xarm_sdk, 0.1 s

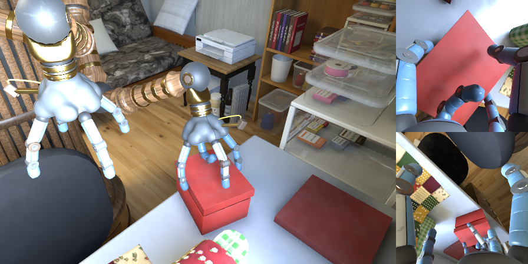R 647 -44 292, 0 0 -100, 0 100 0, 195, tips 0 -110 179, 109 0 179, 0 109 179, -109 0 179. L 809 231 123, 40 -14 -91, 85 -30 42, 33, tips 0 79 178, 88 0 183, 0 26 113, -88 0 183. Camera 1166 -206 704, -55 57 -61, 71 70 2
right.set_servo_cartesian([647.5, -44.1, 292.3, -179.9, -0.1, -180.0])
right.set_gripper_position(850)
right.move_thumb(0.0, -109.6, 178.9)
right.move_index(109.4, 0.0, 179.0)
right.move_middle(0.0, 109.4, 179.0)
right.move_ring(-109.4, 0.0, 179.0)
left.set_servo_cartesian([808.5, 231.4, 123.1, 155.0, -0.1, 70.5])
left.set_gripper_position(145)
left.move_thumb(0.0, 78.8, 177.9)
left.move_index(87.9, -0.1, 183.4)
left.move_middle(0.0, 25.7, 113.4)
left.move_ring(-87.9, -0.1, 183.4)

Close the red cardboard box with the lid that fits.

right.set_servo_cartesian([647.4, -44.3, 292.4, -180.0, -0.1, -180.0])
left.set_servo_cartesian([808.5, 231.2, 123.6, 154.9, -0.1, 70.3])
left.set_gripper_position(143)
left.move_index(84.6, 0.0, 183.8)
left.move_ring(-84.5, 0.0, 183.9)
